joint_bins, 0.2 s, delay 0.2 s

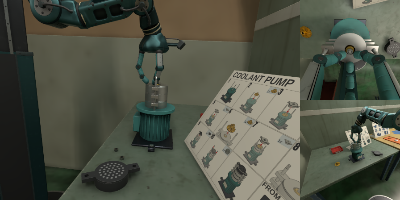R joints -42 26 79 33 -81 125, 401 364 219, 0 1 -100, 14 -99 -1, 21, tips 0 -19 153, 16 9 153, -16 9 153. Torso joints 834. Base. Camera 811 -70 287, -67 70 -23, 71 70 5

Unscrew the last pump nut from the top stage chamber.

133 140 108 131 133 119 34 128 127 128 128 128 128 128 128 128 128 128 128 128
